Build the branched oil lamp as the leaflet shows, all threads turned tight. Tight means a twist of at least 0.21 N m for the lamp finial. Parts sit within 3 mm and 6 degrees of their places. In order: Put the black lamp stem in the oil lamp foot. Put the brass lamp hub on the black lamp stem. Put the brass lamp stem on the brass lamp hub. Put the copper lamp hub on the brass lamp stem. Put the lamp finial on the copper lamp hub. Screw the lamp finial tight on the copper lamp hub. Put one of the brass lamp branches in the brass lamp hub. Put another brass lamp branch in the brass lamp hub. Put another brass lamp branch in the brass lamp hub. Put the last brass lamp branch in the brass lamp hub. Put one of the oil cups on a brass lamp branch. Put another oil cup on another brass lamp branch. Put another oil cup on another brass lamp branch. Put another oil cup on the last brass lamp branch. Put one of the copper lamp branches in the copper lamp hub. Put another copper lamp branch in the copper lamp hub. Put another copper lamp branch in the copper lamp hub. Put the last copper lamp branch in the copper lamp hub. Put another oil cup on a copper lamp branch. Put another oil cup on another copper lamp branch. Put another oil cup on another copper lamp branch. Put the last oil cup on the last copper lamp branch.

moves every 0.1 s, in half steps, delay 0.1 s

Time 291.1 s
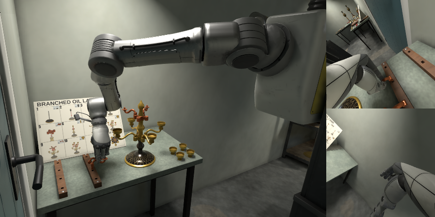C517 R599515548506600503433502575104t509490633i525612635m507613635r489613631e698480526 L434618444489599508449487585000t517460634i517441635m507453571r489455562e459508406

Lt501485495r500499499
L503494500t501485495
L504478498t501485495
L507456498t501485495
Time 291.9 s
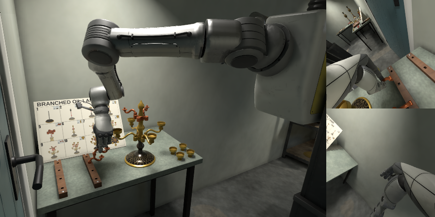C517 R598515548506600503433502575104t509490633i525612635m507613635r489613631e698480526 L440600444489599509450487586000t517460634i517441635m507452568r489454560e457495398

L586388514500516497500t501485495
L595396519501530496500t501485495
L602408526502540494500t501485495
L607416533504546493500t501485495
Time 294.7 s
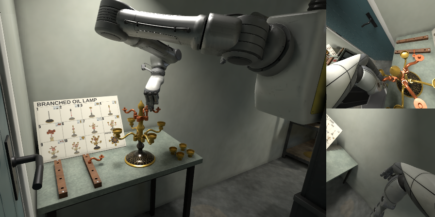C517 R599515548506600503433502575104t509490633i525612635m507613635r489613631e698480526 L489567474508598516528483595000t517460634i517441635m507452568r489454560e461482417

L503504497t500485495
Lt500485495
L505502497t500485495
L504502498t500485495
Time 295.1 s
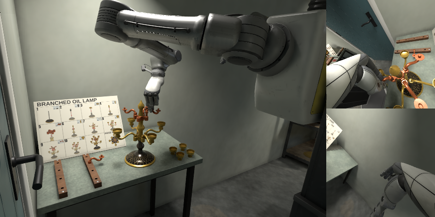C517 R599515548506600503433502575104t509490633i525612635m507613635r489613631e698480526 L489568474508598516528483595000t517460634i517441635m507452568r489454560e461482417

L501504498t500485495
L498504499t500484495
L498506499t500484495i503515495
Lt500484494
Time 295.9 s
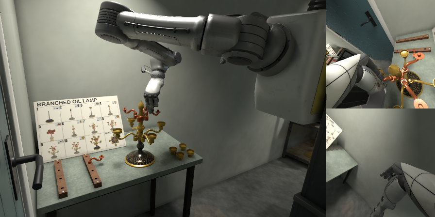C517 R599515548506600503433502575104t509490633i525612635m507613635r489613631e698480526 L489569474508598516528483595000t517460634i519440636m507452568r489454560e461484417

L498500499500500494500t500485494
L497500500496500489500t500485494
L497504497496500489500t500485494
L498506499498500490500t500485495
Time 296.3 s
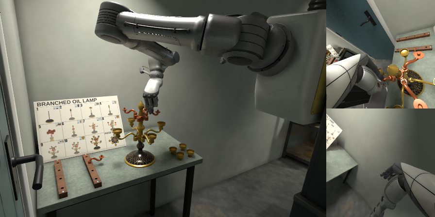C517 R599515548506600503433502575104t509490633i525612635m507613635r489613631e698480526 L489570474512598514527483595000t517460634i519440636m507452568r489454560e461484417

L500506497t500485495
L500504497498500496500t500485495
L500504497500500497500t500485495
L500502500500500497500t500485495
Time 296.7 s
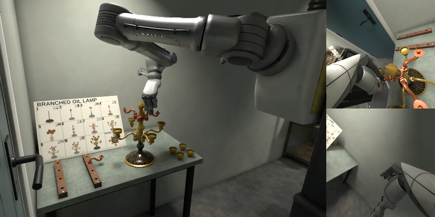C517 R599515548506600503433502575104t509490633i525612635m507613635r489613631e698480526 L488571474517598513526483595000t517460634i519441636m507452568r489454560e461485417

Lt500484495
Lt500484495
Lt500484494
Lt500484494
Lt500488496i501511496
Lt500496499i500504499
L500496497t500501500i501500500
L503478497i501500500
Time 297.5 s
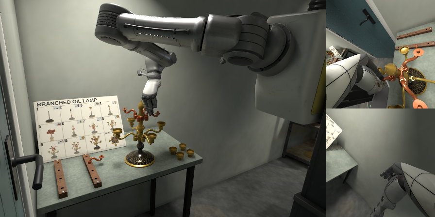C517 R599515548506600503433502575104t509490633i525612635m507613635r489613631e698480526 L488571474517598513526483595000t517461634i518440636m507452568r489454560e461485417

L505456497500496500500t500501500i500499500e503474500
L521424500500480506500t500501500e506456502
L541408504502460513500t500504500i499495500m500500502r500501504e511452512
L562414509500440518500t499505500i498494500m500501508r500501506e516454527
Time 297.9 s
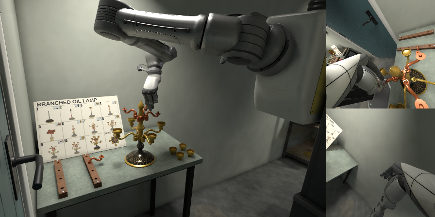C517 R598515548506600503433502575104t509490633i525612635m507613635r489613631e698480526 L490563474515598514521483596000t517462634i519439636m507452568r489454560e461480416

L569438512495424517500t499503500m500500506r500501507e518468537
L560474513489424498500m500500503r500501506e512488529
L545502510487432478500m500502504r500501505
L533508505491452476500m500502505
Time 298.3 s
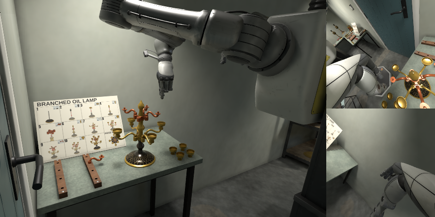C517 R599515548506600503433502575104t509490633i525612635m507613635r489613631e698480526 L501551477499599515477485596007t516466634i517433636m507452574r489455568e464473420

L527498502496472486500r500501502
L520494499500488494500
L511496499m500499501
Lm500499501
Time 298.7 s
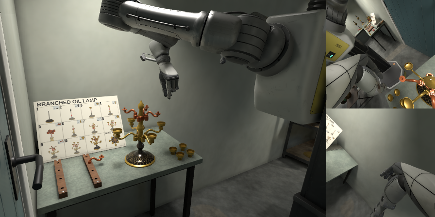C517 R598515548506600503433502575104t509490633i525612635m507613635r489613631e698480526 L507551478506599512453493588006t516466634i517433636m507454579r489457571e464474420

hold
hold
L500498497
hold
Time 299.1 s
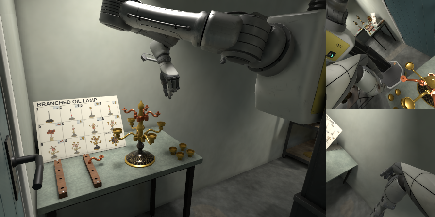C517 R599515548506600503433502575104t509490633i525612635m507613635r489613631e698480526 L507551478507599512453493588006t516466634i517433636m507453580r489457571e464474420

hold
L500498497
hold
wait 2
B499503500
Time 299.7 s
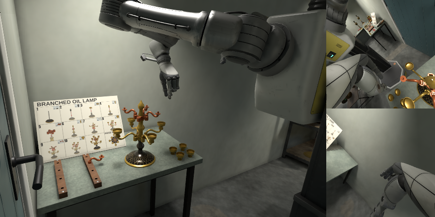C517 R599515548506600503433502575104t509490633i525612635m507613635r489613631e699480526 L507551478507599512453493588006t516466634i517433636m507453580r489457571e463474420

B495513500
B489528500
B484542500
B480552500
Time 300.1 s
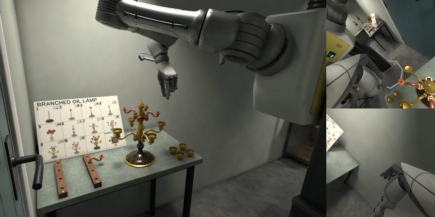C517 R595516544505600502434502575104t509490633i525612635m507613635r489613631e695480522 L503551474506599511453493588007t516466634i517433636m507453580r489457571e460474416

B478557500
B478557500
B481552500
B485542500
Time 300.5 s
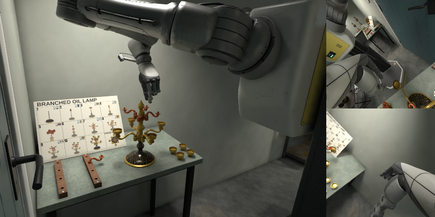C517 R576514524506600503433502575104t509490633i525612635m507613635r489613631e678480505 L484551454507599512453492588006t516466634i517433636m507453580r489457571e443474399

B489528500
B495513501
hold
hold
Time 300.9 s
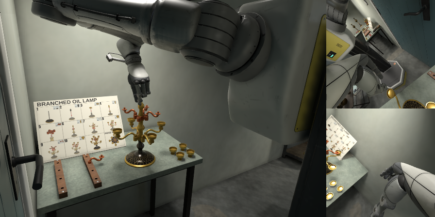C517 R568515517506600503433502575104t509490633i525612635m507613635r489613631e669480495 L477551446507599512453493588006t516466634i517433636m507453580r489457571e434474390

hold
hold
hold
hold
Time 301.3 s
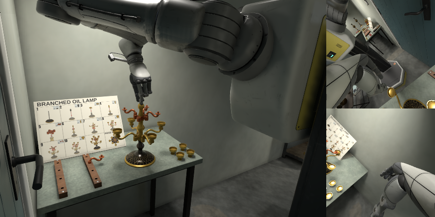C517 R569515518506600503433502574104t509490633i525612635m507613635r489613631e669480496 L478551447507599512453493588006t516466634i517433636m507453580r489457571e434474389

hold
hold
R520492504495510506500 L493498517t500501500i500499499
R543486508489522512500 L477498536t499504500i499496499
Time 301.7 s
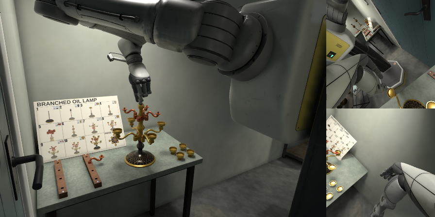C517 R570515518505600502435502576104t509490633i525612635m507613635r489613631e670480495 L477551448507599512453493588007t516466634i517433636m507453580r489457571e434475390

R571492517487536521500 L443498541t499505500
R591506524489546522500 L413504533500498506500
R600520526497548513500 L389526515501496517500e499514504
R592528522504540501500 L382554498499494528500e499516504
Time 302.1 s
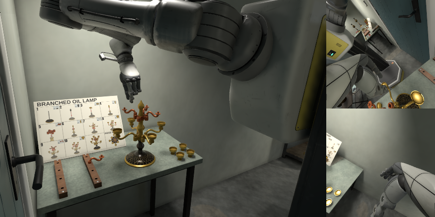C517 R586515522491600496459500591104t509490633i525612635m507613635r489613631e686479485 L461553455503599512452491587013t515471634i516429635m507453580r489457571e435477392

R572526515505524497500 L390584492499494528500
R547518510 L403608495500496521500
R524510505 L421626500501496508500
R509502502 L437632506500498497500e508582536
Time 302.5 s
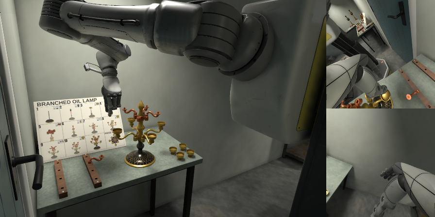C517 R597520525492600499469499595104t509490633i525612635m507613635r489613631e693478479 L442570455490599511451486586013t515471634i516429635m507453580r489457571e434483393

L450638512500498494500e520588550
L460638515501500496500e528596553
L473628513e533590550
L482612511503500503500
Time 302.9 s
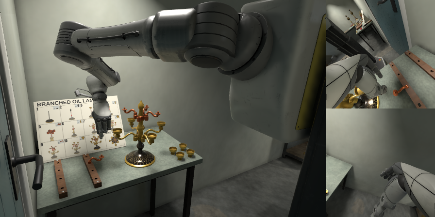C517 R597520525492600499469499595104t509490633i525612635m507613635r489613631e694478479 L432601458495599509449489585013t515471634i516429635m507453580r489457571e439505403

L491582511
R501500496 L496558505
L499528502
hold
